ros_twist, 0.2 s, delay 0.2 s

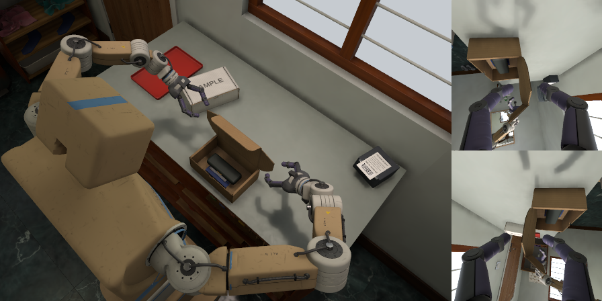R 490 -196 187, 22 76 -61, -97 19 -12, 56, tips 0 -37 146, 0 36 147. L 496 183 189, 19 -76 -62, 98 15 12, 45, tips 0 31 146, 0 -31 146. Base. Camera -52 -430 1227, 39 34 -85, 69 -73 2

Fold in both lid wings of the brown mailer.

right_twist: {linear: {x: 0.026, y: 0.074, z: -0.062}, angular: {x: 0.00, y: 0.00, z: 0.00}}
right_gripper: {position: 0.046}
right_thumb: {thumb_x: 0.000, thumb_y: 0.028, thumb_z: -0.003}
right_index: {index_x: 0.000, index_y: -0.028, index_z: 0.000}
left_twist: {linear: {x: 0.027, y: -0.075, z: -0.056}, angular: {x: 0.00, y: 0.00, z: 0.00}}
left_gripper: {position: 0.036}
left_thumb: {thumb_x: 0.000, thumb_y: -0.024, thumb_z: 0.000}
left_index: {index_x: 0.000, index_y: 0.024, index_z: -0.002}
cmd_vel: {linear: {x: 0.000, y: 0.000}, angular: {z: 0.00}}
